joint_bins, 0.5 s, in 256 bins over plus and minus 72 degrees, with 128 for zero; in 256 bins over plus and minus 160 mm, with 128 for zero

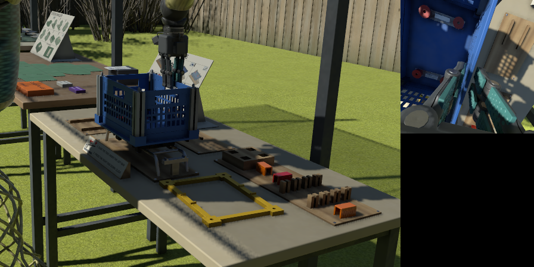R joints 110 27 60 110 -80 -66 -17, 663 -13 241, 0 -1 -100, 100 7 0, 18. Torso joints 718. Base. Camera -112 -1554 562, 48 83 -27, 87 -49 5

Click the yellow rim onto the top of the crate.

132 130 130 129 132 125 126 68 128 128 128 128
